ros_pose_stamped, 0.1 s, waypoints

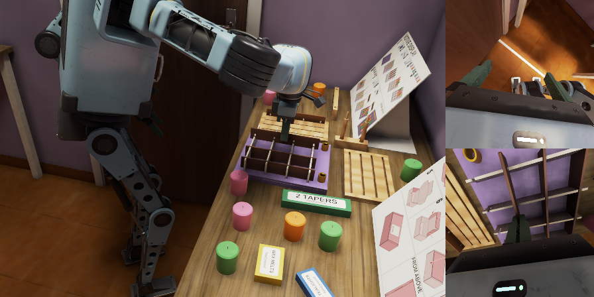R 390 -365 874, 1 -1 -100, -61 -79 0, 3. L 138 196 638, 52 -16 -84, -18 -98 7, 110. Base. Camera -141 -1168 1447, 32 77 -55, 93 -37 3
right_pose: {position: {x: 0.3903, y: -0.3651, z: 0.8744}, orientation: {x: 0.947, y: -0.322, z: 0.004, w: 0.003}}
right_gripper: {position: 0.0032}
left_pose: {position: {x: 0.1379, y: 0.1957, z: 0.6377}, orientation: {x: 0.956, y: -0.078, z: 0.278, w: 0.061}}
left_gripper: {position: 0.1100}
base: {forward: 0.0000, left: 0.0000, turn_left: 0.000}

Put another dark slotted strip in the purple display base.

right_pose: {position: {x: 0.3902, y: -0.3651, z: 0.8640}, orientation: {x: 0.947, y: -0.322, z: 0.001, w: -0.004}}
right_gripper: {position: 0.0002}
left_pose: {position: {x: 0.1386, y: 0.1961, z: 0.6378}, orientation: {x: 0.956, y: -0.078, z: 0.276, w: 0.062}}
base: {forward: 0.0001, left: -0.0001, turn_left: 0.000}
